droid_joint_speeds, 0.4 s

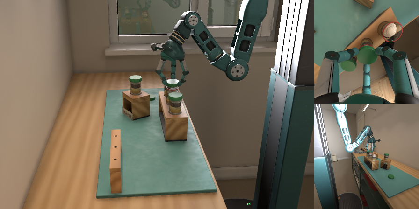R joints 5 3 140 15 -105 166, 386 -2 213, 0 0 -100, -95 -30 0, 48, tips 0 -31 152, 28 16 152, -29 17 152. Torso joints 801. Base. Camera 599 1333 703, -10 -91 -40, -99 11 0

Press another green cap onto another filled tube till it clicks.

[0.00, -0.06, -0.05, -0.02, 0.12, -0.02, 0.78, 0.000, 0.000, 0.000, 0.000, 0.000, 0.000, 0.000, 0.000, 0.000, 0.000, 0.000, 0.000, 0.000]
